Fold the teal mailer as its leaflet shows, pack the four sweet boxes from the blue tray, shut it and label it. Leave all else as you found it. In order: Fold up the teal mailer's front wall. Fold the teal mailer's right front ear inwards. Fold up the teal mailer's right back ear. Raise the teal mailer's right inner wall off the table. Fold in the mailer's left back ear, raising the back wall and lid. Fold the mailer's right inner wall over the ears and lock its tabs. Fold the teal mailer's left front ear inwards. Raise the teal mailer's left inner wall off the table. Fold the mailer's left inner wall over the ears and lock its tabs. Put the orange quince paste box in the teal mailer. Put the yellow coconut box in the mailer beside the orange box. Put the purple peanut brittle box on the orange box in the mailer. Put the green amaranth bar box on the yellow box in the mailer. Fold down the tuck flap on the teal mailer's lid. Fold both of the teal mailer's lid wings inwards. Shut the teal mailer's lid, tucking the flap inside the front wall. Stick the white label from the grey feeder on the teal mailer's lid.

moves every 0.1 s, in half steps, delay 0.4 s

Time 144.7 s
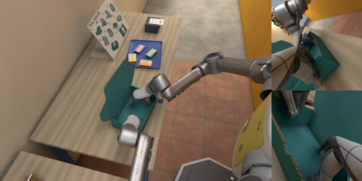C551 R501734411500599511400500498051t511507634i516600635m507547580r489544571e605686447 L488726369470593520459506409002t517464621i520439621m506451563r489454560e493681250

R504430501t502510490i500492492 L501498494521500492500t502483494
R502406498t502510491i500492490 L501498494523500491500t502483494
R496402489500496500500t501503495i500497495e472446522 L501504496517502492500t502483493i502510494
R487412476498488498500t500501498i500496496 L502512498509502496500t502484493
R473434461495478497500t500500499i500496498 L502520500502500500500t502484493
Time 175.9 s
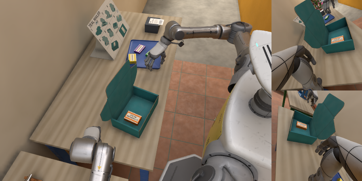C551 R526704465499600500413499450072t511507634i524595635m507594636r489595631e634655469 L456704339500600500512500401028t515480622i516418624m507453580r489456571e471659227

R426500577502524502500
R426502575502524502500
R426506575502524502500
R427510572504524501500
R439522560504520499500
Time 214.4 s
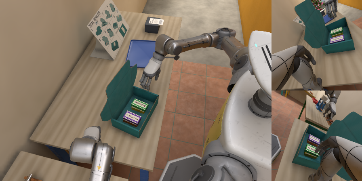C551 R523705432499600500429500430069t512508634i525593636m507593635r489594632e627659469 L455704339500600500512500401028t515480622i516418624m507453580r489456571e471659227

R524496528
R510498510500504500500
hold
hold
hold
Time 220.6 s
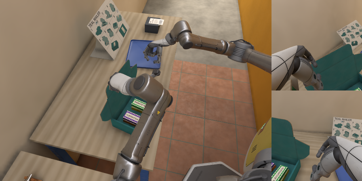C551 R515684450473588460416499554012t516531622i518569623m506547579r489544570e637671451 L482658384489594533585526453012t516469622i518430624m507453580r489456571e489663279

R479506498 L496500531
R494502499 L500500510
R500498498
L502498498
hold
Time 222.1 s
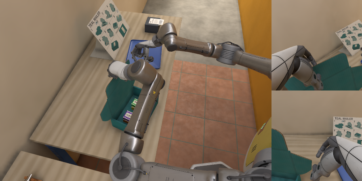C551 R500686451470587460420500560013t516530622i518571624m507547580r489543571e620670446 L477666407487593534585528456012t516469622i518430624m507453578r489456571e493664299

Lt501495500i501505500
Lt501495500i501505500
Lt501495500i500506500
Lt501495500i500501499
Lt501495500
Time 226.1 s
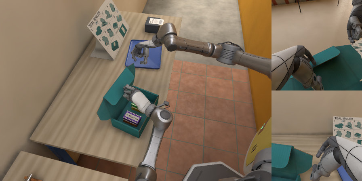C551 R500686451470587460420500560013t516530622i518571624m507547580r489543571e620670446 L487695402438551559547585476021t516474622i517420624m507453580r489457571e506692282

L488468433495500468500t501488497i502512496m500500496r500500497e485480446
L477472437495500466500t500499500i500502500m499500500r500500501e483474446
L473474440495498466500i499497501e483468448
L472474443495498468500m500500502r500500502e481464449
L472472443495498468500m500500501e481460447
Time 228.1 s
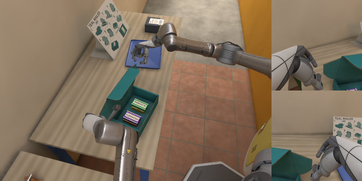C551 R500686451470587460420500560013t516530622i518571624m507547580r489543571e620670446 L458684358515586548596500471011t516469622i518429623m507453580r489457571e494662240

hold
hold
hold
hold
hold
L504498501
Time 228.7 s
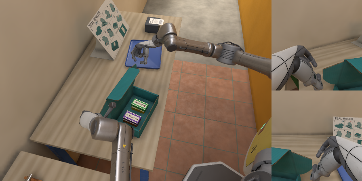C551 R500686451470587460420500560013t516530622i518571624m507547580r489543571e620670446 L454686362514586548596500471011t516469622i518429623m507453580r489457571e493664245

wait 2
R502500498 L502500502
R491514486 L508514517
R480528472 L513528534
R477534466 L516532539
R483530469t500501500i500498500 L517526533t500499500i500501500
R494516481496500503500t501504500i500495500 L512516518504500499500t501496500i501504500
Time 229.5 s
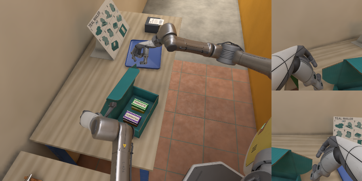C551 R499686451470587460420500560013t516530622i518571624m507547580r489543571e620670446 L455687363514586548596501471011t516469622i518429623m507453580r489457571e493664245

R502502491495502505500i500495500 L509504504507498496500
R512500489493512508500t501504500i501495500 L516500499508488498500t501496500i501504500
R519500484493524508500t501504501i501494500 L525500495508476498500t501496500i500504500
R526500476491530508500t501504501 L533500493512470498500t501496500i500504500e518540507
R527500472490532510500t501505500i500494500 L540500496514468499500t501496500i500504500
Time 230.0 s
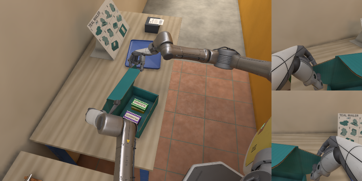C551 R495693444469586459420500560009t517533622i518568624m507547579r489544571e617675442 L457693370515585550596500471008t517467622i518431623m506453579r489457571e494670252

R524500466488530513500t501506500i500494500 L543502499516470499500t500496500i500505500
R519500463489528517500t500500499i499501500 L542502506520470500500t500499500i500501500
R516502460489530517500t500498500i500503499m500500502 L541502512521470502500t500501500
R512502459490528519500t500499500i500500498 L540502516521472502500t500503500i500498500m500500502
R506502460490528520500t500498500i500501498m500500502 L537502521521472504500t499505500i499496499
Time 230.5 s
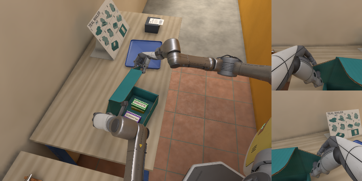C551 R500693440453579462437500578000t518539623i519561624m507547579r489544571e623686438 L464693369503579561600500495000t518461622i519437624m506453579r489457571e498679252

R502502459490526520500t500498500m500500502 L536502523521472504500t500503500i500499499m500500502e536550548
R497500458492524518500t499494500i500504499m500500501 L534502528519476504500t499505500i499497499m500500502
R497500456493518518500t500497500i500502499m500500499e492536440 L533502530517482505500
R500498451495510515500t499495500i499504499m500500499e498528453 L539500529515490505500t499506500i499495499
R504498450496504511500t499493500i499505499 L542500526511496504500t499506500i499494499m500500499
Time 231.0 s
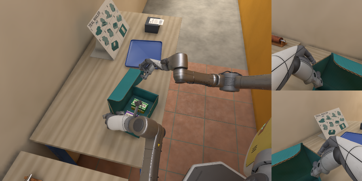C551 R502693431431566470460500592002t518539622i518565624m507547581r489544571e626702424 L472693372483565574598500522004t517463622i518433624m507453579r489457571e509696259

R500498459i499505499 L534498524i499496499
R493498469 L521498522
R494498483 L512498516i500503500
Ri500498500 Li500504500
Ri500497500 Li500505500
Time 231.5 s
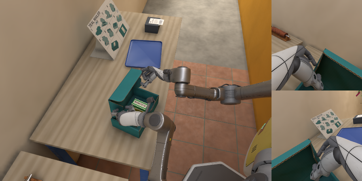C551 R502693419420555476471500596016t516529622i517577623m507547580r489544571e625712408 L482693380472555579594500533018t516471622i517421623m507453580r489457571e518705271

Ri500496501 Li500505500
R502498502502498500500t499496500i500500501 L501498496500502500500t499504501i500501500
R517494521508488498500t499492500i499505500 L493496475495512503500t499507500i499496499e481482457
R533492540511476496500i499508500 L486494452489524508500t499507500i499493499e466466417
R536492548515470493500i499507500 L482492442486530509500t499505500i499493500e465456401
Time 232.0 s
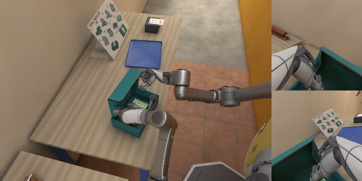C551 R501693417420555476471500596018t516528622i517577623m507547580r489544571e624713407 L483693382472555579594500533017t516472622i517424624m507453580r489457571e518706273

R533492548517470492500 L480492445486530509500e468448405
R524492548515470495500t500499500i500499500 L474492452486530509500i500499500
R516494548515470495500 L471494459486530509500i500501500
R512494547517470492500 L470494465486530509500
R509496543517470492500i500499500 L471496469486530509500
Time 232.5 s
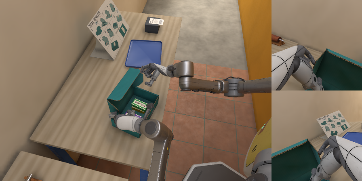C551 R507692425427560468454492589029t515520622i516584623m507547580r489544571e632708419 L480692372483560578599507515028t515480622i516417623m507453580r489457571e513700258

R504494540515470495500 L470494476486530509500
R497494535515470495500 L470494484486530509500
R487496527517470492500 L471496496486530509500e468426484
R479496519517472492500e474422540 L473496506486528509500
R472496514515472493500 L472496514486528509500
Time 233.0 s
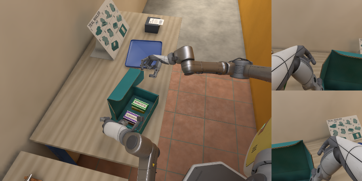C551 R510692437442570459431484570029t515520622i516582624m507547580r489544571e642692439 L472692362499570572598516485029t515480622i516418623m507453580r489457571e505682237

R469496510515470493500 L475496519486530509500
R467496501517470494500 L481494526484530510500
R468494492517472494500 L486494532486528509500
R470494484515474495500 L493492534488526509500
R473492479513478495500 L499492533488522509500
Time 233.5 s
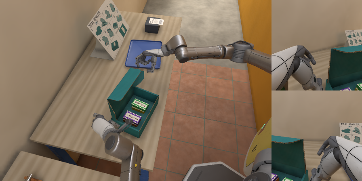C551 R505692443459580456413480545029t515520622i516582624m507547580r489544571e638671450 L465692363511579560588520456029t515480622i516418623m507453580r489457571e498664233

R487494484507488496500 L502494520493514506500
R499496494
hold
hold
L504500501
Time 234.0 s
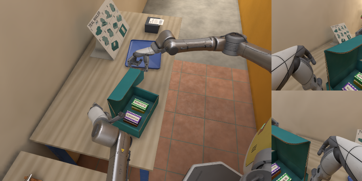C551 R497691440474587459404481520029t515520622i516582624m507547580r489544571e624658452 L462691371518587545572520434029t515480622i516418623m507453580r489457571e489649243

L502500502
R502500502
hold
hold
R502498500
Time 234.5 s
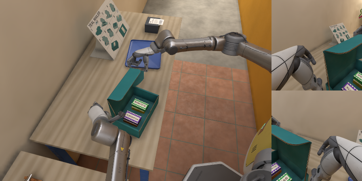C551 R497691439474587459404481520029t515520622i516582624m507547580r489544571e624658452 L462691371518587545572520434029t515480622i516418623m507453580r489457571e489649244

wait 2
Le501514506
Le508544507
Le515570511
L504498501e520580516
Le523584522
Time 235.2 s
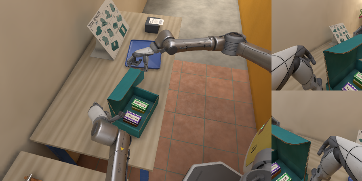C551 R497691440474587459404481520029t515520622i516582624m507547580r489544571e623659452 L462691371518587545572520434029t515480622i516418623m507453580r489457571e489649244

Le527588529
Le532588536
Le536588546
Le540586553
Le544582562
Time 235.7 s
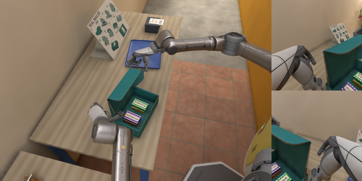C551 R497691440474587459404481520029t515520622i516582624m507547580r489544571e623659452 L462691371518587546572520434029t515480622i516418623m507453580r489457571e494666246

L502498500e542570565
Le525540544
hold
hold
R500496482497498505500 L515498511504500501500
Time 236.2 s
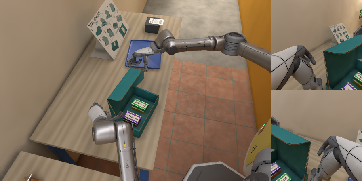C551 R497691440474587459404481520029t515520622i516582624m507547580r489544571e623658452 L462691371518587546572520434029t515480622i516418623m507453580r489457571e507693260

R495496466494496509500 L525496523510502500500
R491496465490494512500 L523496530516506501500
R486496472489492515500 L514494530520508500500
R485496477487490517500 L510494527520510498500
R486496481487490517500 L508496521520510498500
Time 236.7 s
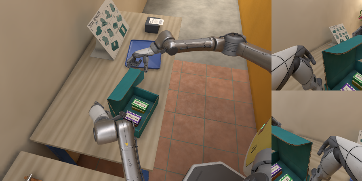C551 R497691437472586457404479519029t515520622i516582624m507547580r489544571e624659452 L464691373518586548572521434029t515480622i516418623m507453580r489457571e508695262

R490496482486488513500 L510498518518512498500
R498498480488486511500t500501500 L515498513516514499500
R510498480492488512500 L519498504516512501500t500499499
R522500479495490515500 L527500494515510505500
R534508477496490521500t500502500 L538506486519508510500t500498499
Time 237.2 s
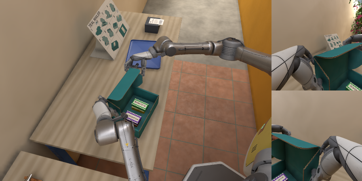C551 R492690430465576446407467514030t514519622i516582624m507547580r489544571e622665449 L467690381524576560566532433029t514481622i516418623m507453580r489457571e512700265

R542514477499492525500e536552486 L543514479521508512500t500498500
R545522478501494522500e542552485 L544522476519506512500
R543530479500496518500e539552480 L543530479515504511500
R541538479499496516500e533556473 L541538479512504510500i500501500
R539544482501494516500e528558468 L537544480512506510500t500500501i500502500
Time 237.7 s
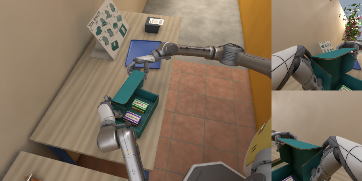C551 R497691425460568438412454506029t515520622i516582624m507547580r489544571e625673446 L474691380527568569557546432029t515480621i516418623m507453580r489457571e516703260

R534548485501492514500t500503500i501495499m500500499r500500499e517554466 L531548483510508510500
R524544489500492510500t500504500i501494499m500500496r500500497 L524544487508508509500
R513528493501496506500t500504499 L512528491i500502500
R505510497500498502500t500504499i500495499m500500497r500500497 Lt500499500i500503500
Rm500500497r500500497 L502500500t500496499i501505499m500500498r500499498
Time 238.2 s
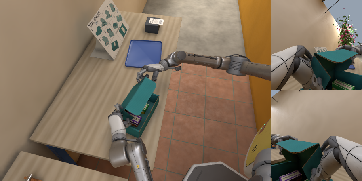C551 R507700420452561437421439502028t515520622i516583624m507547580r489544571e636687441 L484700375523561576548561437028t515480622i516417623m507453580r489457571e528710250

Rt500502500i500497500m500500497r500500497 Lt500495499m500500496r500500497
Rt499500500i500498500m500500497r500501498 Lt500495499r500500497
Ri500499500m500500499 Lt500495499i500504499m500500497r500500497
Rm500500501r500500501 Lt500497500m500500497r500500497
Rt500499500i500500501m500500503r500500502 Lt500498500i500503500m500500497r500500497
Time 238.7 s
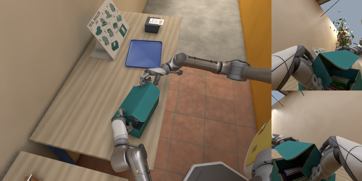C551 R510705419452559435423436499024t515523622i517579623m507547574r489544566e638693436 L487705373524559577545564437026t515479622i517420623m507453578r489456570e529710245

Li500502500r500499498
R511486512i500499500m500500499r500501500 Lt499500500m501500500r500499500
R523470530502500500500t500501500i500500499r500500498 Li500501500m500500502r500500501
R536456535513498501500t500501500 Lr500500502
R545450531524494505500t500499500m500500501r500499501 Lt500501500m500500503r500500502
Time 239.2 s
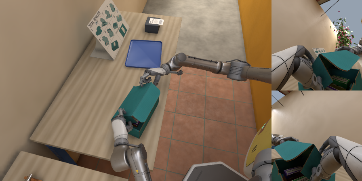C551 R510705419452559435423436499025t515522622i517580624m507547575r489544567e638693436 L487705374524559577545563437023t515477622i517421623m507453574r489456566e529710245

R544454517530494508500t500497500i500502500m500500504r500499504 Lm500500502r500500502
R538464504534494507500m500500505r500499504 Li500501500m500500502
R527474492534492507500m500500504r500500503 Lr500501502
R519482482534492507500r500500502e512474518 Lm500500501
R513490473534492507500t500500501m500500501e509476514 Lm500500501
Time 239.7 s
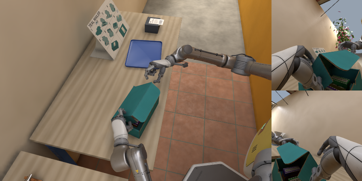C551 R518696427452566442425435489026t515522622i517580623m507547574r489544566e644688442 L486705373524559577545564437024t515477622i517420624m507453576r489456567e529710245

R510492471534492507500m500500501r500500501e504480511
R508492470534492507500e502484510
R508494470532492508500e500486508
R508494470532492508500
R508494470534494507500
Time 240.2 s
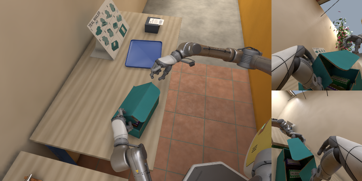C551 R523692424450578463431438463029t515520622i517582623m507547579r489543571e651680447 L486705373524559577545564437025t515478622i517420624m507453578r489457569e529710245

R508494470534494507500
R510494469534492507500
R510496469535492509500
R510496467535492509500
R508496468534492507500
